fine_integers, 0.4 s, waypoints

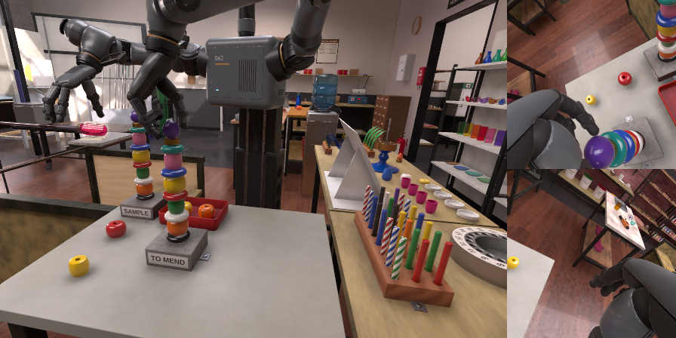R 552 -250 308, 0 0 -100, 100 0 0, 96, tips 17 -13 122, 29 106 123, 6 107 125, -18 107 121. L 591 100 312, -16 37 -91, -51 76 40, 28, tips 17 -16 123, 26 -76 125, 6 -44 75, -13 -40 66. Camera 1005 491 401, -86 -40 -31, -43 90 3
55214,-24951,30779,-22196,-22216,4,9600,1684,-1269,12194,2906,10595,12350,560,10699,12462,-1797,10678,12109,59091,9975,31163,8617,-29009,-6390,2793,1708,-1564,12335,2621,-7628,12465,560,-4385,7496,-1312,-4039,6646

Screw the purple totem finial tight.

55180,-24960,30797,-22140,-22276,3,9600,1682,-1267,12194,2905,10594,12350,560,10698,12462,-1797,10677,12109,59024,10012,31182,8580,-29025,-6395,1880,1711,-2199,12340,2578,-6769,12465,560,-4417,7471,-1328,-4011,6629
